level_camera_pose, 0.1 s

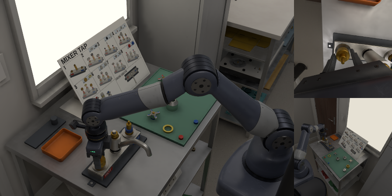R -155 992 821, 1 100 0, 12 -1 99, 46. Base. Camera 1917, 1 65 76, 100 -1 0
R461748455501600500512499599046 B500500500

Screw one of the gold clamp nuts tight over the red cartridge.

R461748455500600501465500594046
